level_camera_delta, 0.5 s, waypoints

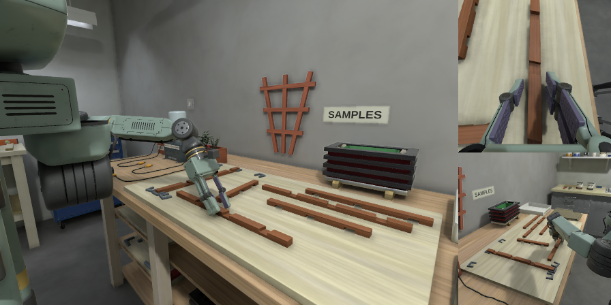R -32 265 594, 42 80 -42, -70 0 -71, 37. Base. Camera 311, 0 19 98, 100 2 0

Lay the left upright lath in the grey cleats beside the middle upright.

R500500500500500500463 B500500500
